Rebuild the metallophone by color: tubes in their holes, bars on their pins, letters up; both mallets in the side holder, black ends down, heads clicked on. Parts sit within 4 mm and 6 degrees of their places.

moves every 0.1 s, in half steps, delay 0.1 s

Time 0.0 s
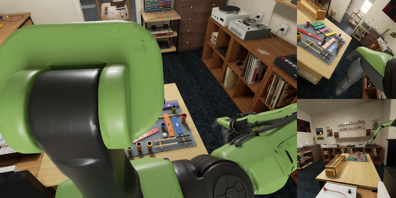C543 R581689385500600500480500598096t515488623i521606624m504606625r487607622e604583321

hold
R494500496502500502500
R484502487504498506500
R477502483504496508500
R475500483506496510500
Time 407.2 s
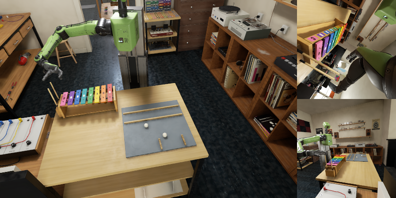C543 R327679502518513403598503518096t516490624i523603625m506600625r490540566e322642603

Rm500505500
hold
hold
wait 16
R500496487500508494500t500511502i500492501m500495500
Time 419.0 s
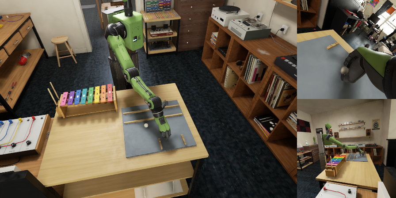C543 R516739425500600500543500410030t515524624i524570625m506569626r490540566e463679506

Rt500503500i500496500m500494499
Rt500504500i500496500m500494499
Ri500496500m500495500
Rt499499500i500496500m500501500
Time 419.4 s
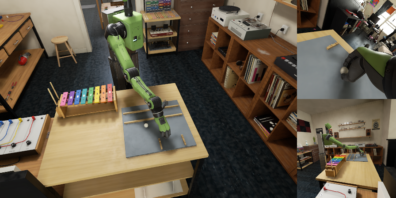C543 R516739425500600500543500410022t516527624i524565625m506562625r490540566e463679506

Ri500496500m500501500
Ri500496500
Rt500505499i499500500m500498499r500500499
Rt501512497i499498499m500494498r500500498
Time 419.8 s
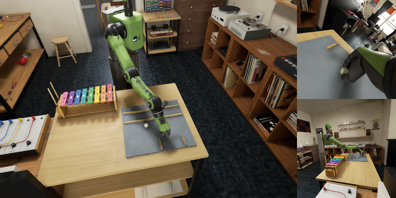C543 R516739425500600500543500410022t515525624i524562625m506563625r490540566e463679506

Rt502519495i499495498m500492497r500500497
R500498500t502518495i499492497m499492497r500500497
R500488500t502514497i499493498r500500497
R502472501t501510498i499494498m499494498r500500497
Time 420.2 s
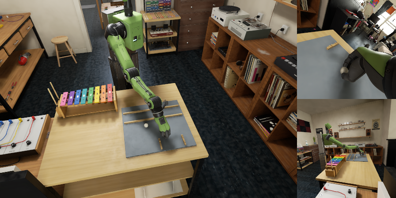C543 R516738425500600500543500410018t515529624i523563625m506562625r490540563e463680506

R501452503r500500497
R504436505t500511497r500500497
R509420508r500501497
R512408512502498501500
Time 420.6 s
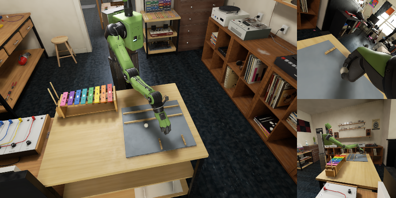C543 R517727425500600500543500410018t516528624i523563625m506561625r490540560e463681506

R512404519502496501500t500512497r500501498
R512406523502496501500t501514496i499493498m500494497r500501498
R511408525502496501500t501516495m500493497
R508406526500494500500i499492498r500501499
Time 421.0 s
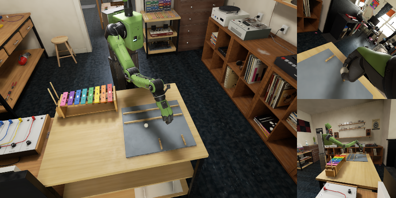C543 R519707429500600501545501411018t515529624i523563625m506561625r490542557e464679506

R506406529500494500500r500501499
R505408531500496500500
R504408533500496500500
R502412536500494500500
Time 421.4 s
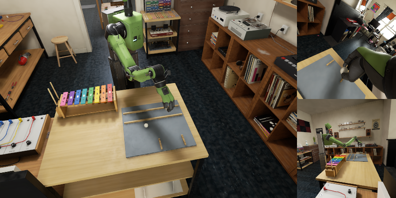C543 R520686436500600500548500412018t516529624i523563625m506561625r490543556e467676505

R501420533
R500436528500496500500
R500462516
R500488504500500500500
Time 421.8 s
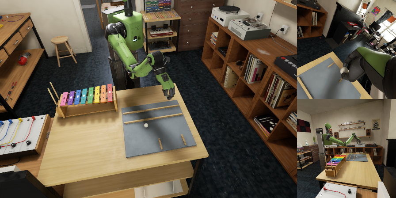C543 R520671442500600500551499414018t516529624i523563625m506561625r490543556e471671504

hold
R500500500
hold
Rt500515496 B500500496
B500500488
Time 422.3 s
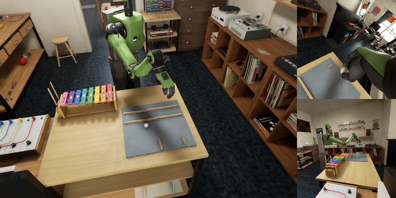C543 R520670442501600500551500414018t516529624i523563625m506561625r490543556e471670504

B500500478
B500500469
R498500499 B500500461
R498500499 B500500454
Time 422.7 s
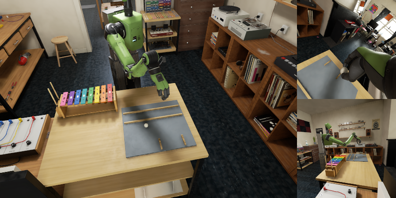C543 R511670439500600500546500411018t515529624i523562625m506561625r490543556e465670503

B500500446
B500500440
R497500501 B500500434
B500500429
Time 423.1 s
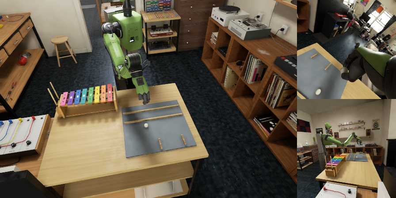C543 R483670431500600500532500405018t515529624i523562625m506561625r490543556e448670502

B500500424
B500500421
B500500420
B500500418
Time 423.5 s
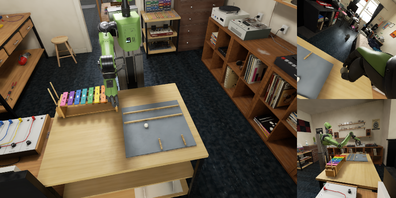C543 R443671428500600500510500400018t515529624i523562625m506561625r490543556e425671505

B500500417
R498498500 B500500417
B500500419
B500500421
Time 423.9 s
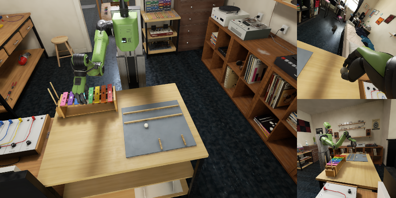C543 R399670435500600500485500401018t515529624i523562625m506561625r490543556e400670514

B500500425
B500500429
R503500501 B500500435
B500500441
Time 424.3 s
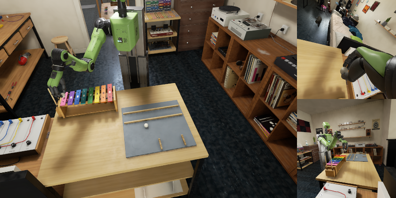C543 R361670452500600500463500407018t515529624i523562625m506561625r490543556e380670528

R502500499 B500500448
B500500455
B500500462
B500500470
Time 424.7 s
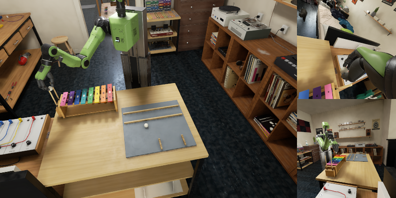C543 R338670468500600499448500414018t515529624i523562625m506561625r490543556e369670540

R502500499 B500500479
B500500489
R503500498
R502500499
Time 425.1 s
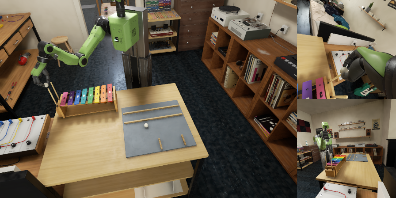C543 R328670476500600499443500418018t515529624i523562625m506561625r490543556e364670546

hold
hold
hold
R498500504500502500500t499515495i499492497
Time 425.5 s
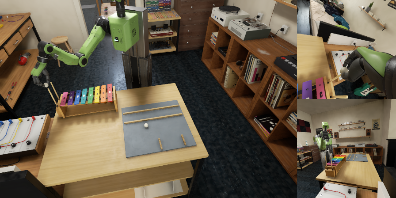C543 R329670476500600499443500418018t515529624i523562625m506561625r490543556e364670546

R495498506
R496498505
hold
Rt501511497i499495498m500495498
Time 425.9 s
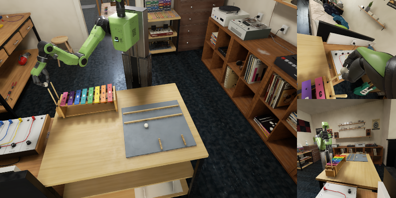C543 R328670476500600499442500419018t513529624i524562625m506561625r490543556e364671546

hold
Rt502511498
hold
R500500503
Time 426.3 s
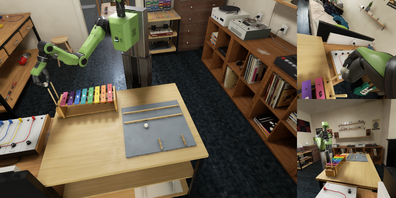C543 R328670476500600500442500418018t514528624i523562625m506561625r490543556e364671546

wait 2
R498500501
hold
R500500500
R500506500502500499500
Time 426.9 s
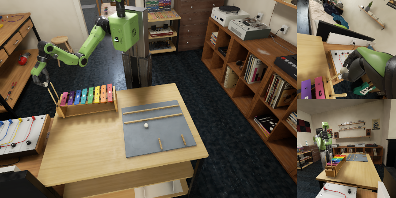C543 R328670477500600500442500419018t514528624i523562625m506561625r490543556e364671546

R500516500
R500522500500502500500
R500524500
R500518500
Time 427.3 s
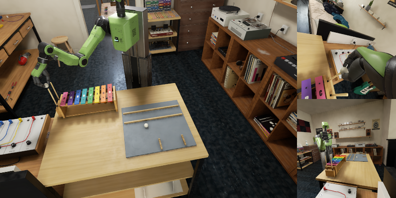C543 R328673477500600500442500419018t514528624i523562625m506561625r490543556e364672547

hold
hold
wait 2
R502500499
R502504499t502511497i499495499
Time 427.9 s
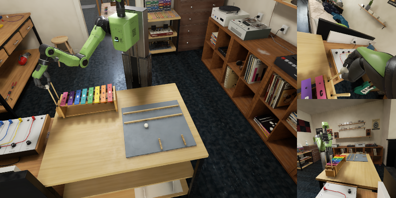C543 R328676477500600500441500419018t514528624i523562625m506561625r490543556e364674548

R502506499
R500508500
R500506500
R500504500
